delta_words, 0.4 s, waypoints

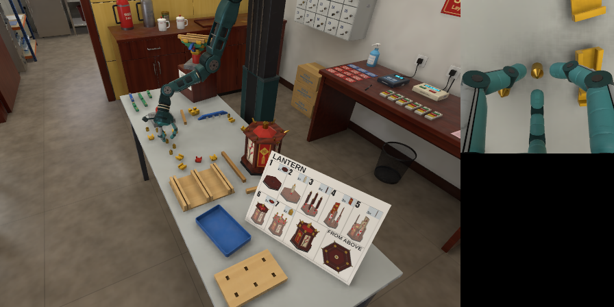R -322 858 1204, 0 100 0, 30 0 95, 35, tips 0 -24 153, 23 13 152, -23 13 153. Base. Camera 896, 1 62 78, 100 -2 0

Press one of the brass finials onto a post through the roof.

R left 1 down 17 tipaway 0 close 35t500512500i488493500m509494500
